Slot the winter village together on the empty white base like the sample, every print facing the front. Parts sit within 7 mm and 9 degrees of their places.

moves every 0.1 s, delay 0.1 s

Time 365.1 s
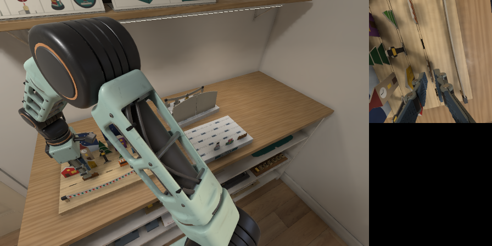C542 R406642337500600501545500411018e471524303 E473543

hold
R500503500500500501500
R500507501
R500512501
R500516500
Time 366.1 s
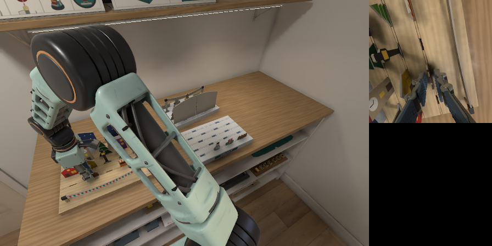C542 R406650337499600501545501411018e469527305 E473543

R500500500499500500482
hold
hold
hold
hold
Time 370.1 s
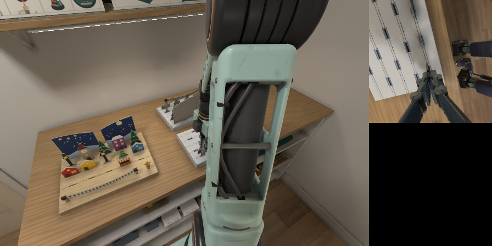C542 R520641363500600500547500412002e517510301 E473543

R499505500
R499506500
R500509500
R500511500e496503508
R500512500
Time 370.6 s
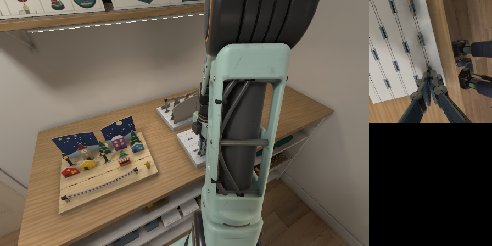C542 R520646364500600500547500411002e516511304 E473543

R500509500
R500506500
hold
hold
R500500500500500500512
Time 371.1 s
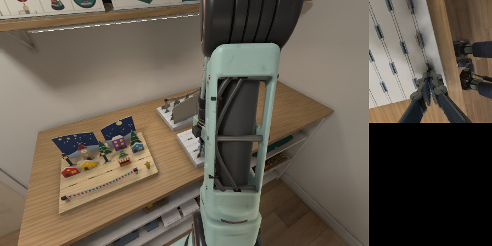C542 R520648364500600500547500412002e516512306 E473543

hold
hold
hold
R500499500
R500495500
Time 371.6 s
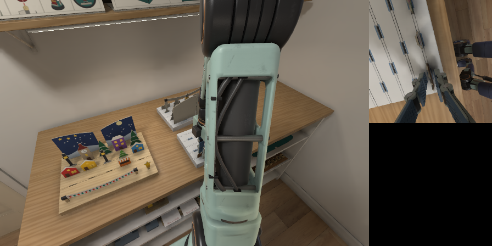C542 R520648363500600500547500412018e516512306 E473543

R500489500
R500481500
R498477500
R489480498
R477488497
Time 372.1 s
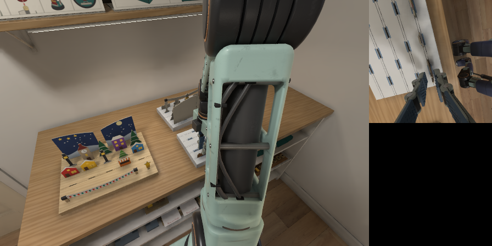C542 R518639363500600500547500411018e516509299 E473543

R464494495
R455497494
R449498493500501500500
R446498493
R444498493500501501500
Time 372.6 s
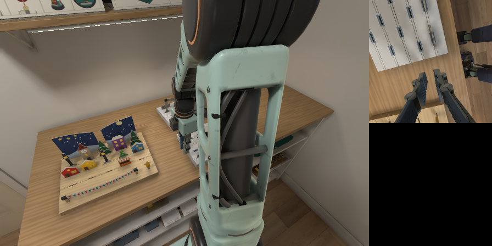C542 R494637360501600501546500411018e510508296 E473543

R444498493
R445498493
R444499492
R445499493500501501500
R444499493
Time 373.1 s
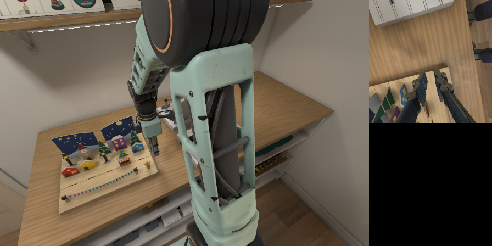C542 R464636356500600500545500411018e501511299 E473543

R446499493
R450500493
R459502495
R468505496
R481508498
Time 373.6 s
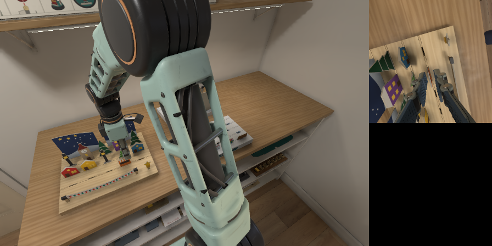C542 R441636353500600500544500410018e492514303 E473543

R491509499
R497505500
hold
hold
hold
R500504500
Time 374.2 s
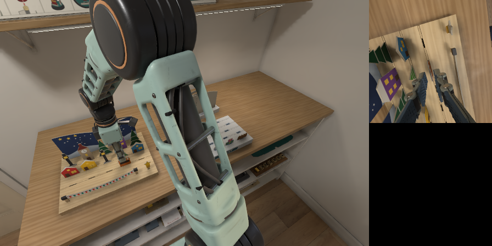C542 R437639353499600500545501410018e489516305 E473543

R500509500500499500500
R501515500
R501518500
R500516500
R500511500
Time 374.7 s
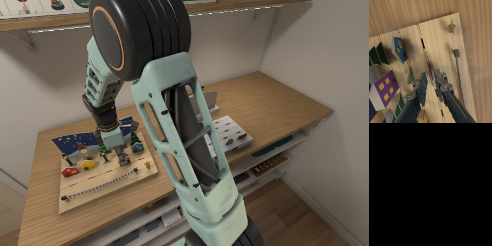C542 R437646352499600500545501411018e486519308 E473543

R500506500
hold
R500501500
R500500500500500500482
hold
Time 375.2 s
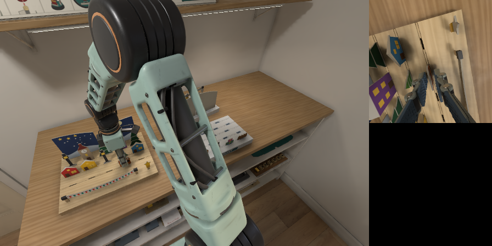C542 R437648353499600500545501411018e485519308 E473543

hold
hold
hold
hold
hold
